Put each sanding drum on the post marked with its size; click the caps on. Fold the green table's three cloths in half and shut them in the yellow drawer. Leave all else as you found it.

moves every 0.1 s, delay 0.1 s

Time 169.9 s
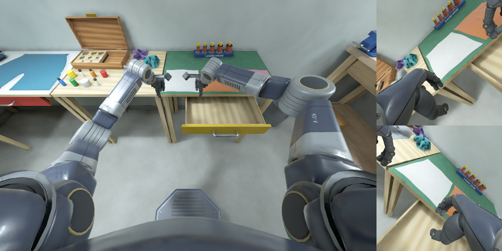C556 R520627394500600500487500599040t515519625i523575626m506574625r490540566l478539559e583566316 L465627394500600500486500401040t515481624i524426626m506426625r490460566l479461560e421598304 E500556

R500500499e495532496 L500499499
Re492532495
Re489531495
Re487530494
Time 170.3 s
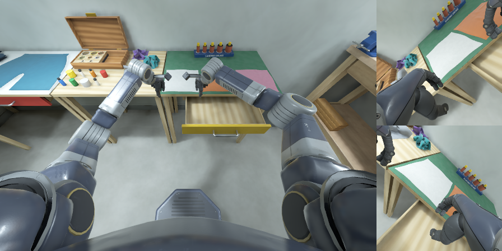C556 R520627394500600500487500599040t515519625i523575626m506574625r490540566l478539559e582580314 L465627394500600500486500401040t515481624i524426626m506426625r490460566l479461560e420598304 E500556

Re485528494
Re485523495
hold
hold
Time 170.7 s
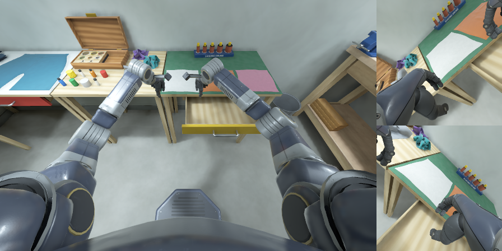C556 R520627394500600500487500599040t515519625i523575626m506574625r490540566l478539559e577592311 L465627394500600500486500401040t515481624i524426626m506426625r490460566l479461560e420598304 E500556

hold
B502500500
B507500500
B516500500
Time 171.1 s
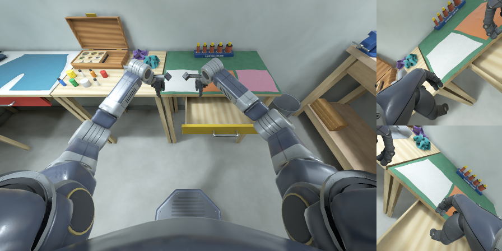C556 R520627394500600500487500599040t515519625i523575626m506574625r490540566l478539559e576592311 L465627394500600500486500401040t515481624i524426626m506426625r490460566l479461560e420598304 E500556

B527500500
B535499500
B541499500
B546500501
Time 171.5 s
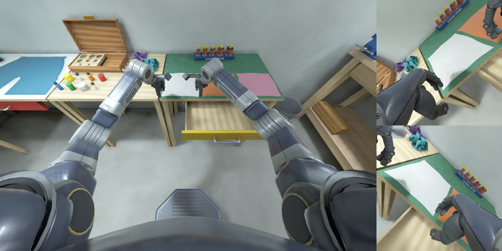C556 R520627395500600500487500599040t515519625i523575626m506574625r490540566l478539559e576592309 L465627395500600500486500401040t515481624i524426626m506426625r490460566l479461560e421598303 E500556

B548500501
B548500500
B546499500
B543499500
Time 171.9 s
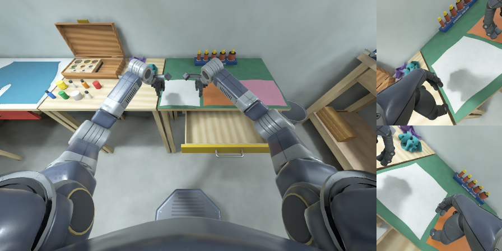C556 R520627394500600500487500599040t515519625i523575626m506574625r490540566l478539559e576592308 L465627394500600500486500401040t515481624i524426626m506426625r490460566l479461560e421598301 E500556

B537500500
B529500500
R500498497 B520500500
B511500500
